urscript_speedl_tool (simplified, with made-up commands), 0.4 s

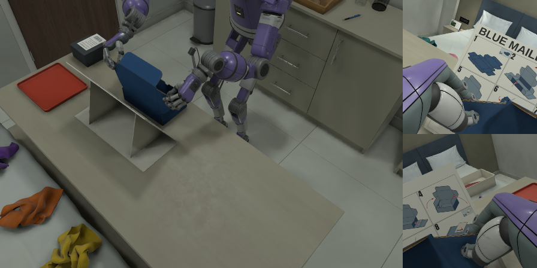R -324 948 1137, 16 60 -78, -98 0 -20, 0, tips 15 39 124, 20 50 124, 3 55 125, -12 60 122. L -105 949 949, -80 60 4, 5 0 100, 0, tips 15 -38 124, 21 -50 124, 4 -53 126, -12 -59 121. Base. Camera 1121, 2 77 64, 100 -3 0

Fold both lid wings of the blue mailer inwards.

right: speedl(in_tool([-0.006, -0.026, -0.010, -0.57, 0.14, 0.41]), a=5)
right: rq_move(255)
right: set_thumb([0.000, 0.000, 0.000])
right: set_index([0.000, 0.000, 0.000])
right: set_middle([0.000, 0.000, 0.000])
right: set_ring([0.000, 0.000, 0.000])
left: speedl(in_tool([-0.006, 0.028, -0.009, 0.57, 0.15, -0.39]), a=5)
left: rq_move(255)
left: set_thumb([0.001, -0.003, -0.001])
left: set_index([0.000, 0.003, -0.003])
left: set_middle([0.000, 0.006, -0.003])
left: set_ring([0.000, 0.003, -0.001])
set_base([0.000, 0.000, 0.000])
